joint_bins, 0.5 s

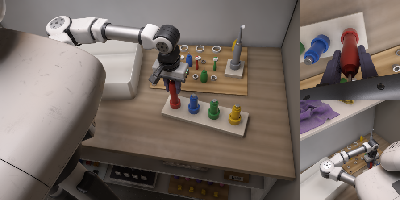R joints -44 93 86 133 85 90 91, 565 -138 122, 0 -1 -100, 0 100 -1, 28. Torso joints 633. Base. Camera 52 -391 800, 51 36 -78, 40 -90 -16

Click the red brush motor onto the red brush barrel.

128 126 133 129 133 126 128 98 128 128 128 128
